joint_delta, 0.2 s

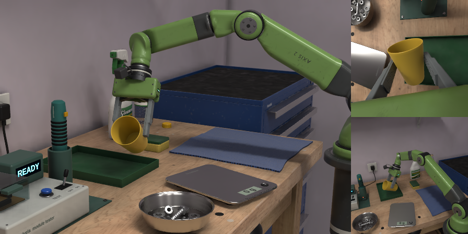R joints -16 54 53 4 88 58, 500 263 988, -12 46 -88, 97 24 -1, 67. Camera -223 1440 1359, 44 -87 -23, -89 -46 2

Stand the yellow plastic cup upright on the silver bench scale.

R534492571579579341490
